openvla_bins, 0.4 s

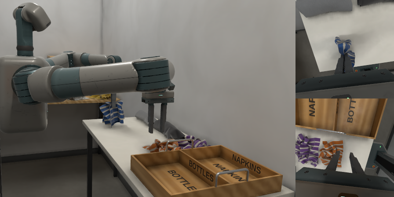R 37 132 1198, -4 99 16, -92 3 -40, 41. L -207 39 1695, -4 99 15, 38 16 -91, 3. Base. Camera 445, 4 -99 -16

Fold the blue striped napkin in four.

128 128 128 128 128 128 81 118 134 151 137 126 132 12 128 128 128
